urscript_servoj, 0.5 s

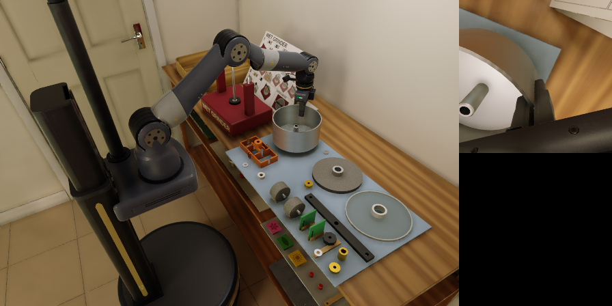R joints -1 64 45 0 71 52, 686 12 97, 1 0 -100, 78 62 1, 2. Torso joints 515. Base. Camera -44 -858 841, 31 70 -65, 89 -46 -7
servoj([-0.0162, 1.1152, 0.7801, 0.0048, 1.2358, 0.9132])
rq_move(250)
set_torso([0.515])
set_base([0.000, 0.000, 0.0000])

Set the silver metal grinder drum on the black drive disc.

servoj([-0.0266, 1.0380, 0.6716, -0.0145, 1.4489, 0.9417])
rq_move(255)
set_base([0.000, 0.000, 0.0001])
